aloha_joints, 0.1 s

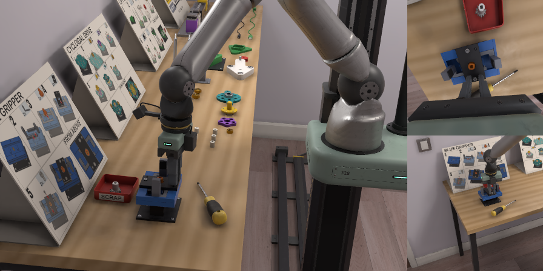R joints 75 37 27 101 -21 48 -119, 337 -434 88, 0 0 -100, -99 17 0, 16. Torso joints 492. Camera 1626 -270 765, -91 -7 -40, -10 99 4
[1.314, 0.638, 0.464, 1.758, -0.374, 0.834, -2.077, 0.14, 0.492]

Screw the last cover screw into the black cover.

[1.368, 0.654, 0.539, 1.760, -0.436, 0.847, -2.352, 0.00, 0.492]
